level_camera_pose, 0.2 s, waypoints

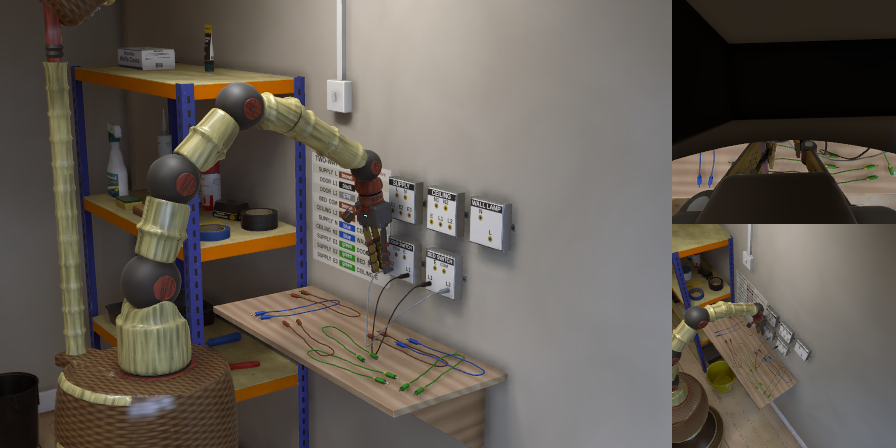R 120 674 2281, 17 98 12, 58 0 -81, 20. Base. Camera 854, 0 24 97, 100 0 0
R530668820517598512558500419020 B500500500

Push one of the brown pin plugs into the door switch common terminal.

R518661817513598513575499434030 B501499500
